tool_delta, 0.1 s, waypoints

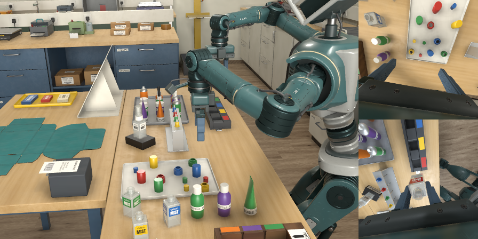R 152 417 1571, 1 100 -1, 99 0 15, 37. L 49 456 1100, 0 100 0, -2 0 100, 110. Base. Camera 650, -1 36 93, 100 2 0

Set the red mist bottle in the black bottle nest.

R499501498500500502490 L498498500500501501500 B525492474
